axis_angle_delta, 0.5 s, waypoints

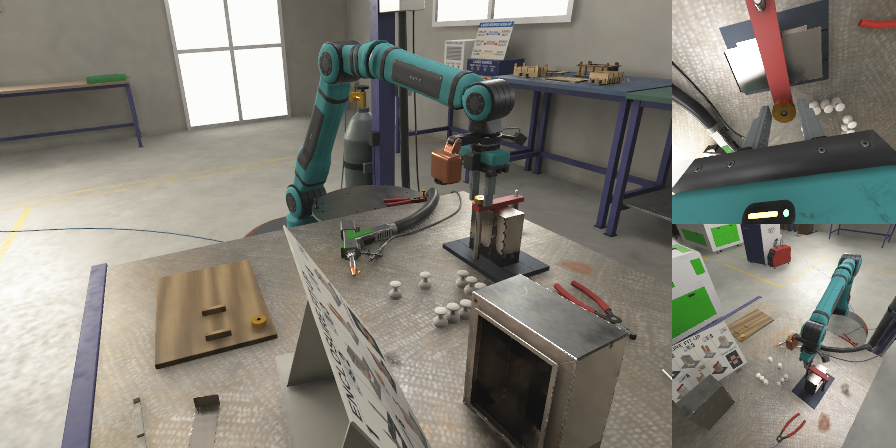R 853 261 175, 0 1 -100, 99 15 0, 37. Camera 1716 -324 562, -88 24 -40, 28 96 -5

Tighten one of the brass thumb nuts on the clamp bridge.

position: -0.1 0.0 0.0; rotation: 0.00 -0.01 1.00 74.7
